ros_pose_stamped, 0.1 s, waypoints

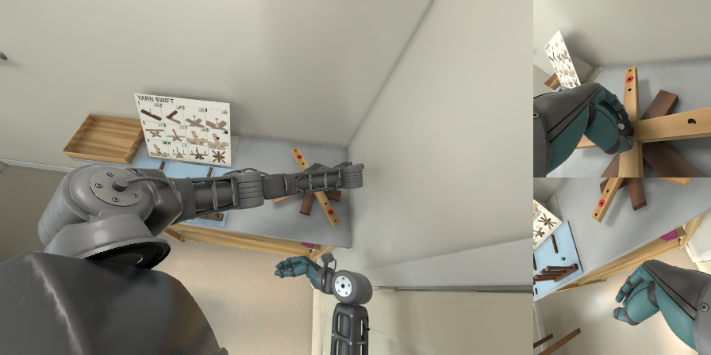R 252 79 172, -87 36 -33, 46 37 -80, 10, tips 15 34 125, 21 59 125, 4 59 125, -12 60 122. L 574 308 92, 0 1 -100, 26 -97 -1, 32, tips 15 -24 124, 24 -70 125, 6 -72 125, -10 -40 66. Base. Head 61 62. Camera 192 56 879, 23 41 -88, 87 -49 0
right_pose: {position: {x: 0.2519, y: 0.0791, z: 0.1719}, orientation: {x: -0.530, y: -0.621, z: 0.179, w: 0.549}}
right_gripper: {position: 0.0100}
right_thumb: {thumb_x: 0.0151, thumb_y: 0.0344, thumb_z: 0.1246}
right_index: {index_x: 0.0208, index_y: 0.0594, index_z: 0.1253}
right_middle: {middle_x: 0.0040, middle_y: 0.0594, middle_z: 0.1252}
right_ring: {ring_x: -0.0125, ring_y: 0.0603, ring_z: 0.1219}
left_pose: {position: {x: 0.5745, y: 0.3076, z: 0.0922}, orientation: {x: -0.991, y: -0.131, z: -0.001, w: 0.005}}
left_gripper: {position: 0.0319}
left_thumb: {thumb_x: 0.0155, thumb_y: -0.0239, thumb_z: 0.1240}
left_index: {index_x: 0.0238, index_y: -0.0696, index_z: 0.1255}
left_middle: {middle_x: 0.0059, middle_y: -0.0722, middle_z: 0.1253}
left_ring: {ring_x: -0.0100, ring_y: -0.0404, ring_z: 0.0657}
base: {forward: 0.0000, left: 0.0000, turn_left: 0.000}
head: {pan: 1.057, tilt: 1.081}

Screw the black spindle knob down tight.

right_pose: {position: {x: 0.2522, y: 0.0792, z: 0.1713}, orientation: {x: -0.533, y: -0.621, z: 0.181, w: 0.545}}
right_thumb: {thumb_x: 0.0151, thumb_y: 0.0341, thumb_z: 0.1239}
right_index: {index_x: 0.0208, index_y: 0.0596, index_z: 0.1254}
right_middle: {middle_x: 0.0040, middle_y: 0.0590, middle_z: 0.1248}
right_ring: {ring_x: -0.0125, ring_y: 0.0612, ring_z: 0.1218}
left_pose: {position: {x: 0.5735, y: 0.3058, z: 0.0902}, orientation: {x: -0.991, y: -0.132, z: 0.000, w: 0.004}}
left_gripper: {position: 0.0302}
left_thumb: {thumb_x: 0.0155, thumb_y: -0.0269, thumb_z: 0.1240}
left_index: {index_x: 0.0237, index_y: -0.0708, index_z: 0.1254}
left_middle: {middle_x: 0.0056, middle_y: -0.0723, middle_z: 0.1252}
left_ring: {ring_x: -0.0099, ring_y: -0.0404, ring_z: 0.0658}
base: {forward: -0.0001, left: -0.0003, turn_left: 0.000}
head: {pan: 1.056, tilt: 1.081}
